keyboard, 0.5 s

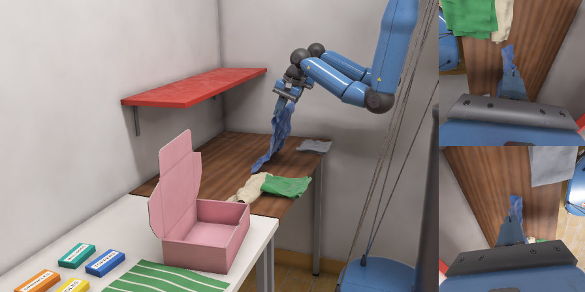R 316 382 1804, -36 92 16, 83 39 -39, 3. L 209 380 1574, -35 92 16, -83 -39 40, 3. Base. Camera 642, -1 31 95, 100 5 0

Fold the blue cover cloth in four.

R> a1 L> a1 f1 x1 B 2 1 0.1
